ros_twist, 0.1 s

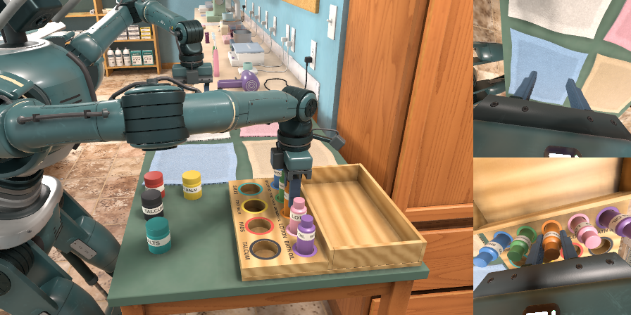R 576 -177 77, 0 0 -100, -1 -100 0, 31. L 379 229 154, 0 0 -100, 100 -1 0, 58. Base. Camera 396 -853 522, 8 89 -45, 99 -11 -2

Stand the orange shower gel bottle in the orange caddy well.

right_twist: {linear: {x: 0.003, y: 0.001, z: -0.035}, angular: {x: 0.00, y: 0.00, z: 0.00}}
right_gripper: {position: 0.026}
left_twist: {linear: {x: 0.000, y: 0.000, z: 0.000}, angular: {x: 0.00, y: 0.00, z: 0.00}}
left_gripper: {position: 0.058}
cmd_vel: {linear: {x: 0.000, y: 0.000}, angular: {z: 0.00}}
